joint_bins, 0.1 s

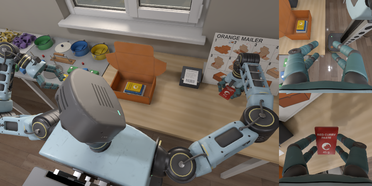R joints 103 54 -108 62 -80 87 -56, 557 -439 101, 1 0 -100, -47 -88 0, 49, tips 19 -30 130, 19 35 131, -19 35 131, -19 -30 131. L joints 140 111 -103 112 -43 114 -150, 275 365 270, 0 -71 -71, -100 0 0, 35, tips 18 25 131, 19 -25 130, -19 -26 131, -19 26 131. Torso joints 613. Base. Camera -52 -188 821, 54 23 -81, 30 -95 -7

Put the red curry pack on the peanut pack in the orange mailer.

134 128 123 145 130 126 154 78 128 128 128 128 128 128 128 128 128 128 128 128 128 128 128 128 128 128 128 80 128 128 128 128 128 128 128 128 128 128 128 128 128 128 128 128
